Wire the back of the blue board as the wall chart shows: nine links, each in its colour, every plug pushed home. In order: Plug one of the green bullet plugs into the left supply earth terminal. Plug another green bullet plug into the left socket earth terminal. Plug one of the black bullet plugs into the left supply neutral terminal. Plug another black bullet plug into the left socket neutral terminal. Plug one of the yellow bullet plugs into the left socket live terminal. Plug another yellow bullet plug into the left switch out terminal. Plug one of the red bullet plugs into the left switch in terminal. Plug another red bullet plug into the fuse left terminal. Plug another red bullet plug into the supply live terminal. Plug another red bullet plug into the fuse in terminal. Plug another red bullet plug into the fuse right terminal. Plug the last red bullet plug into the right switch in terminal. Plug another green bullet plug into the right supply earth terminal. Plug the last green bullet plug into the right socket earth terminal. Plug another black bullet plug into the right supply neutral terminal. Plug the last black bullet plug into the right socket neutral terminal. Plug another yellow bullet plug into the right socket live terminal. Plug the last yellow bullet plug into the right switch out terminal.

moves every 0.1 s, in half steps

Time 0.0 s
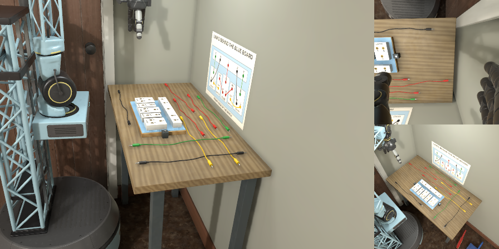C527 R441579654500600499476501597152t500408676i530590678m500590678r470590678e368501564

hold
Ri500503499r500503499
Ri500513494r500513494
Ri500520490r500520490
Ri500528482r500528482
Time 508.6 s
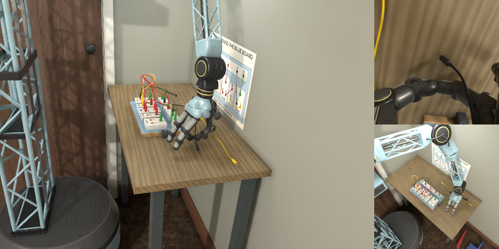C527 R517648510490599495414489450000t500490657i530600674m500506660r470594676e496474557

R498436496500504500500
R497424490500504500500
R501420486500504500500i500498501
R504424475500506500500
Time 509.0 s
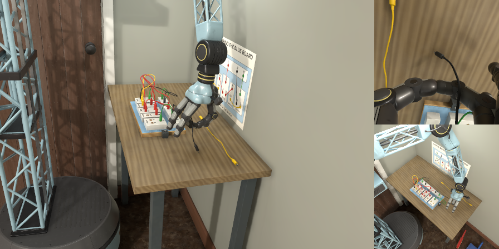C527 R516632508491599495412490453000t500490658i530596676m500506660r470595676e495460557

R505436464500506503500
R506462452500504503500
R511488448502504501500
R511516448500504500500
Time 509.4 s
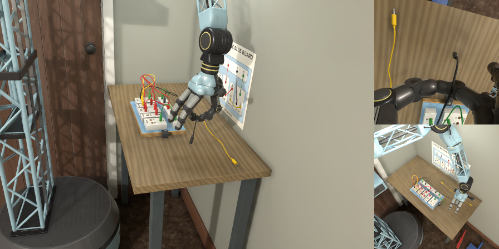C527 R518623501490599495411489456000t500490658i530595676m500506660r470595676e494455554

R509538454500504500500
R504554468
R503558482e502554477
R500558493e502550481
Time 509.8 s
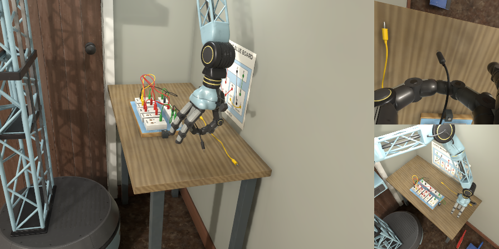C527 R519634492489599496410489458000t500490658i530595676m500506660r470595676e495467548

R500554500e501546486
R498550509
R495546516
R494538521
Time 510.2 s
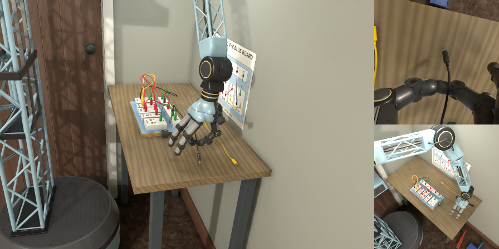C527 R519645493489599496410489458000t500490658i530595676m500506660r470595676e495476547

R494536525
R493532530
R493526530
R492518524
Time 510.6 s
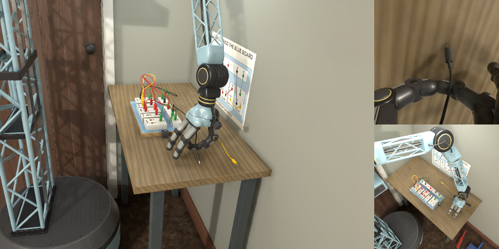C527 R517652499490599496410489458000t500490658i530595676m500506660r470595676e495481549

R492512517t500511493m500484488
Rt500508495i500493503m500488491r500492503
Rt500505496i500491504m500492494r500491504
Rt500503498i500491503m500495496r500491503
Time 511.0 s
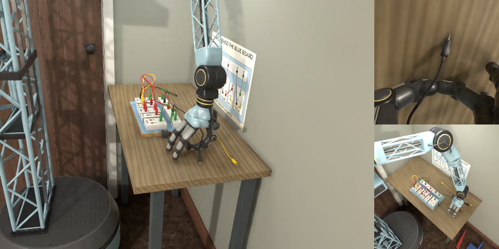C527 R517653501490599496410489458000t500490657i530590678m500507660r470590678e495481550

R500500500t500499499i500496501m500500499r500495502
Rt500503497i500509496m500491495r500509496
Rt500510494i500515494m500482489r500515494
Rt500515491i500512495m500475483r500513495
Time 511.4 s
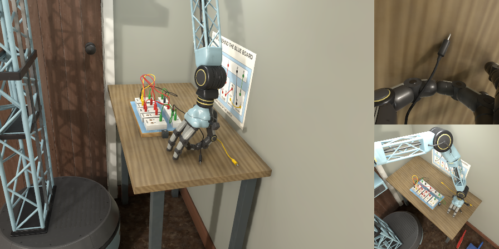C527 R517653501490599496410489458000t500489657i530594677m500506659r470593677e495482550

Ri500504498r500504498
Ri500498501m500476484r500498501
Rt500515491
Ri500497501r500498501
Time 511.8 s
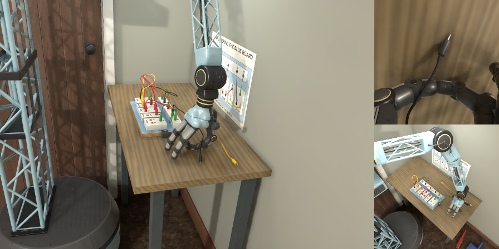C527 R517653501490599496410489458000t500489657i530597675m500506660r470597675e495482550

Rr500498501
Rm500475483
Rt500515491
Rt500514492i500501500m500476485r500500499
